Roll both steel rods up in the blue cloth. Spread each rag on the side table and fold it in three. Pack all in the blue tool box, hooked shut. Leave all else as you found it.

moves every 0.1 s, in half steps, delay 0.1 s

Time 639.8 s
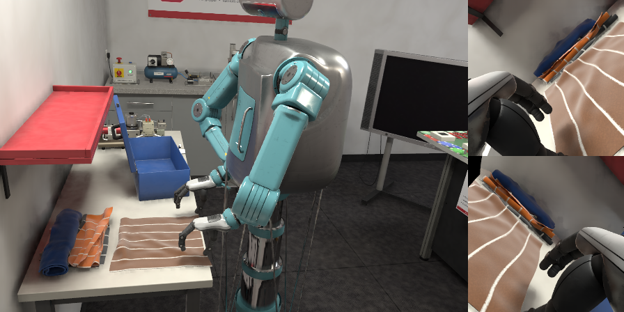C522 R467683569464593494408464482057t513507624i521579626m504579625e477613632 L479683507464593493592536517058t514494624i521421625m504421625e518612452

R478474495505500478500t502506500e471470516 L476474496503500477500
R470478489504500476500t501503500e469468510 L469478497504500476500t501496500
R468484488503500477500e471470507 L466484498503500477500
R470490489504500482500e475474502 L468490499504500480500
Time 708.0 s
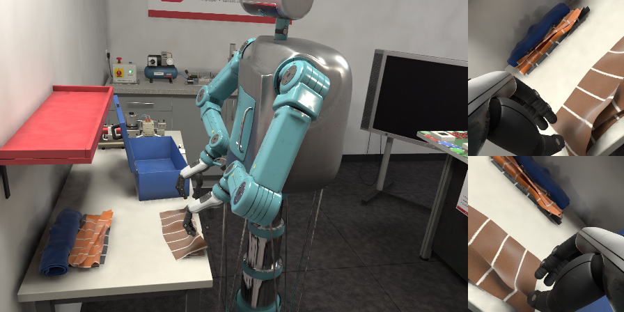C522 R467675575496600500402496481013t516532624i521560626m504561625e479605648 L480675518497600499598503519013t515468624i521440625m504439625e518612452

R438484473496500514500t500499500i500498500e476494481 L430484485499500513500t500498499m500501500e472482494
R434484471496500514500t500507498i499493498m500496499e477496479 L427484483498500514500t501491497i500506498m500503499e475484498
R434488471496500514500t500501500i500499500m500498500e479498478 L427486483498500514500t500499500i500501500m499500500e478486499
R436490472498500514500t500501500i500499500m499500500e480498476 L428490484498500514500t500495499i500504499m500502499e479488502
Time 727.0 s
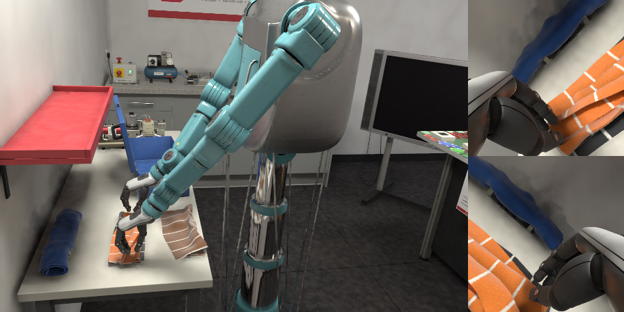C522 R421682557479598495404478481007t515536625i521557626m504558626e487589604 L434682501500600498598500520009t515465624i521441626m504441625e500580481

L507458499501500503500e509490445
L507458499e512492453
L506460501
L504466500
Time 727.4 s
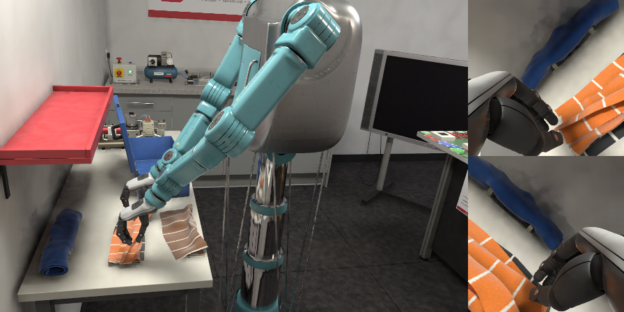C522 R421682557479598495404478482007t515536625i521557626m504558626e487589604 L436675501499600498598501520009t515465624i521441626m504441625e501578469

L503476499
L501484498499500502500
hold
hold
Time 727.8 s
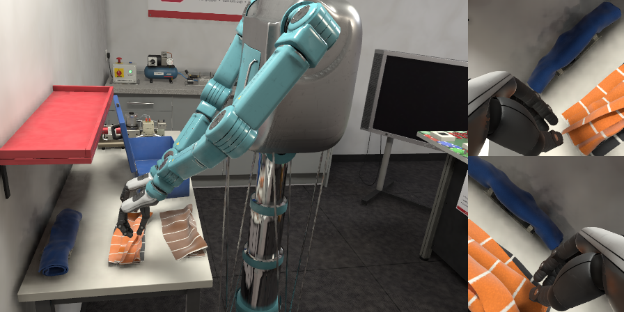C522 R421682557479598495404478481007t515536625i521557626m504558626e487589604 L436668501498600498598502520009t515465624i521441626m504441625e502576464

hold
hold
L502500501
hold
R500498500e500510515 Le501506492
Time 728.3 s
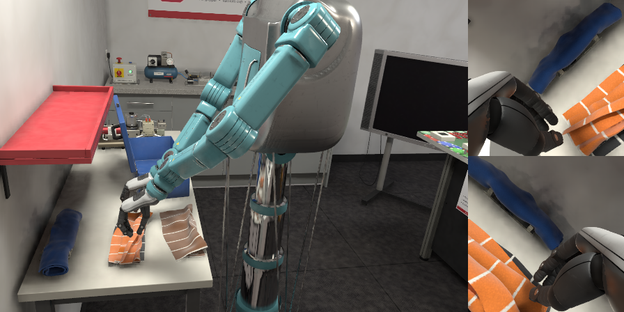C522 R421682557479598495404478481007t515536625i521557626m504558626e487589604 L437668501498600498598502520009t515465624i521441626m504441625e502576464

Re501520527 Le499510487
Re501526533 L498498499e499512482
Re501528533 Le498514479
Re499530537 Le499518478
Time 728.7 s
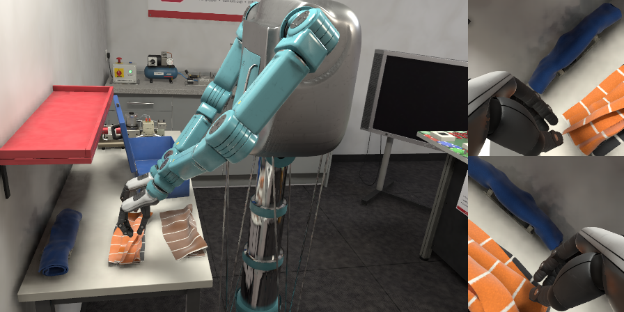C522 R421681557479598495404478482007t515536625i521557626m504558626e487592608 L437668501498600498598503520009t515465624i521441626m504441625e502578462

Re497534536 Le497520477
Re497536536 Le497522477
Re495536535 Le497524477
Re494536533 Le497524477
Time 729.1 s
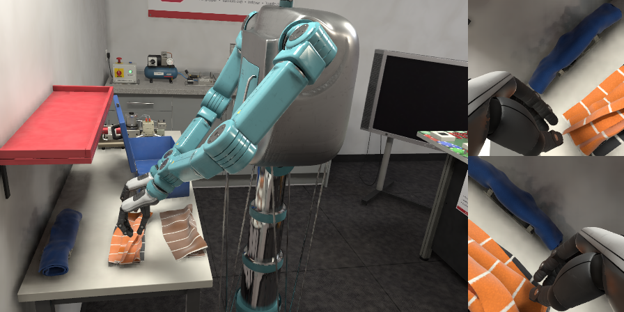C522 R421681557479598495404478482007t515536625i521557626m504558626e487599615 L437667501498600498598503520009t515465624i521441626m504441625e502582457

Re493536530 Le496524479
Re494536528 Le496526479
Re493536525 Le497526481
Re495534522 Le496524483
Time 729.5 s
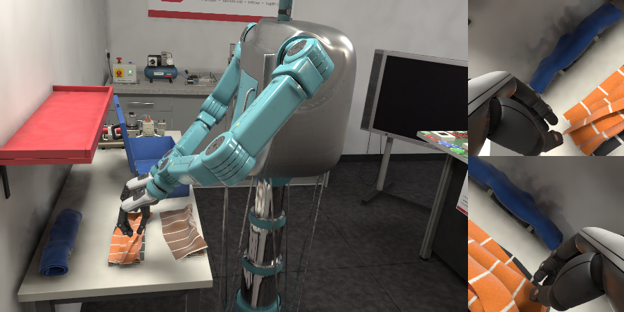C522 R421681557479598495404478481007t515536625i521557626m504558626e486607622 L437667501498600498598503520009t515465624i521441626m504441625e501588453

Re495530517 L500500500e496520485
Re494526515 Le497518488
Re495520511 L500502500e498516490
R500502500e497516507 Le499512493
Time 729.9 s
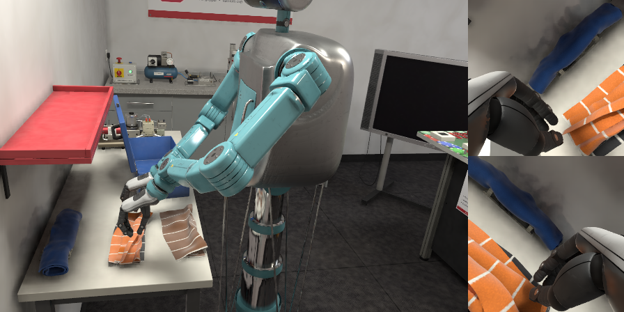C522 R421681557479598495404478481007t515536625i521557626m504558626e484613626 L437667500498600498598503520009t515465624i521441626m504441625e500592450

Re498512505
hold
hold
hold
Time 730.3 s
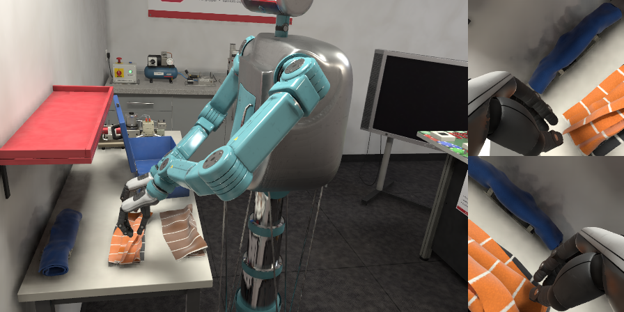C522 R421681557479598495404478481007t515536625i521557626m504558626e484616627 L437668501498600498598503520009t515465624i521441626m504441625e500594449

hold
L495506507501504498500t500501500i500499500m500499500
L487512514503510499500t500506500i500494500m500494500
L480520522503516499500t500510500i500489500m500490500
L476530524501522498500t500509500i500491500
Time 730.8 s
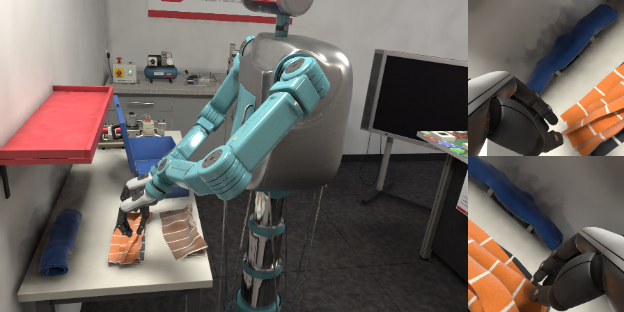C522 R421681557479598495404478481007t515536625i521557626m504558626e484616627 L435669502498600499599502517012t515467624i521440626m504440625e499594450

L475538526501524498500
L480544526503526499500
L487542520503520499500
L491536511501512498500
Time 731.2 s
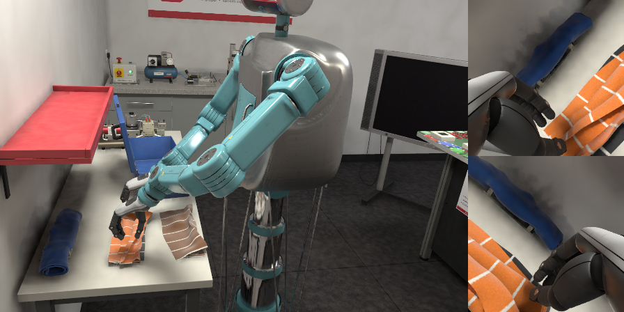C522 R421682557479598495404478481007t515536625i521557626m504558626e484616627 L431676508500600500600500500029t515475624i521431626m504431625e496596455

L495528507
L498520505
L499510502
hold
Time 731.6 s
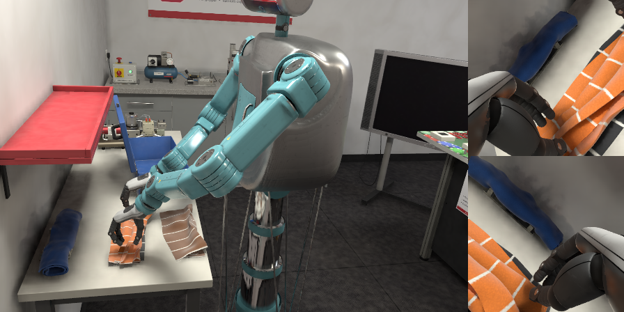C522 R421682557479598495404478481007t515536625i521557626m504558626e484616627 L429683509501600500600499494029t515475624i521431626m504431625e495598459

hold
hold
L500506500
L500510500
L499512502
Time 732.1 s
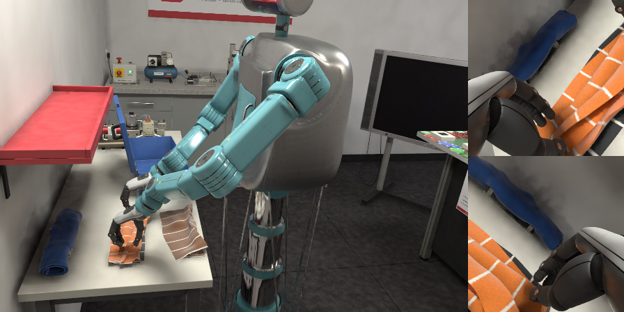C522 R421682557479598495404478481007t515536625i521557626m504558626e484616627 L429684509501600500600499495029t515475624i521431626m504431625e495599460

L497512501
L498512499
L498512499501500503500e498500505
L500512500e498502505
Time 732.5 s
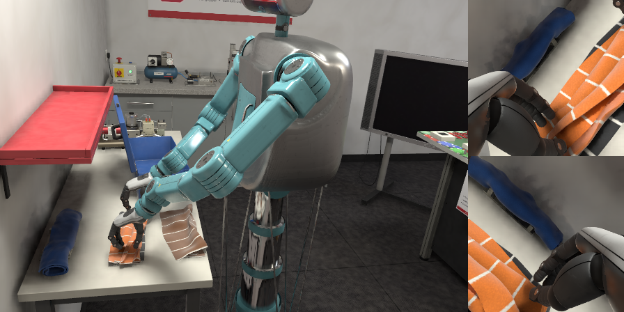C522 R421682557479598495404478481007t515536625i521557626m504558626e484616627 L429686510500600500600500495029t515475624i521431626m504431625e495600461

L500508500e500504504
hold
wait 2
L497500501t500494500i500506500m500505500
L493500501
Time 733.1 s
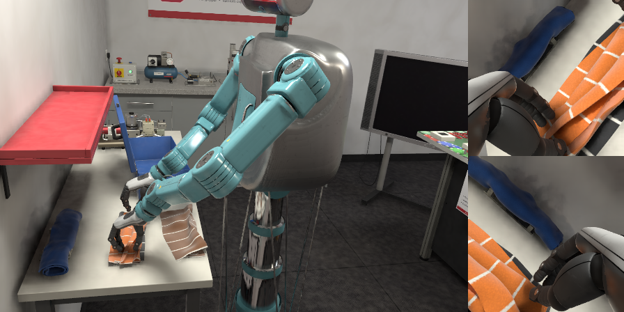C522 R421682557479598495404478481007t515536625i521557626m504558626e484616627 L429688510500600501600501495029t515475624i521431626m504431625e495600462

L491500500t500494500i500506500m500505500
L493500501t500495500i500506500m500505500
L494500499t500496500i500506500m500505500
L494500499t500496500i500506500m500505500
